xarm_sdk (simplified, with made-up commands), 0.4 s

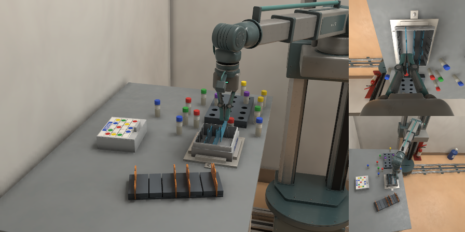R 742 -363 128, 0 0 -100, -1 -100 0, 1. Base. Camera 1866 -237 635, -88 -22 -41, -24 97 0
arm.set_servo_cartesian([742.4, -362.7, 128.0, 179.9, -0.2, -0.3])
arm.set_gripper_position(9)
base.move(0.0, 0.0, 0.0)

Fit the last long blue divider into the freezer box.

arm.set_servo_cartesian([728.0, -360.6, 119.3, 179.9, -0.2, -1.7])
arm.set_gripper_position(0)
base.move(-0.1, 0.0, 0.0)
